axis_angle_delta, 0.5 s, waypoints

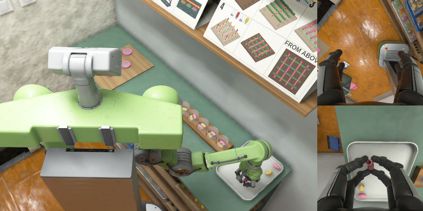R 87 -571 63, -1 0 -100, 74 67 -1, 5, tips 19 -11 146, 18 10 146, -18 8 146, -18 -6 146. L 315 368 67, 0 0 -100, 0 -100 0, 126, tips 18 74 147, 18 -74 147, -18 -74 147, -18 74 147. Base. Camera -518 -216 1333, 63 3 -78, 2 -100 -1

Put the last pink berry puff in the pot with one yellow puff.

right position: 13.6 3.0 2.6; rotation: 0.01 -0.01 1.00 23.6; gripper: 0.0; thumb: -0.1 0.7 -0.3; index: 0.0 -1.2 -0.5; middle: 0.0 -0.9 -0.4; ring: 0.0 0.8 -0.4
left position: 0.1 0.0 0.0; rotation: -0.76 0.65 -0.01 0.1
base: 0.0 0.0 0.0
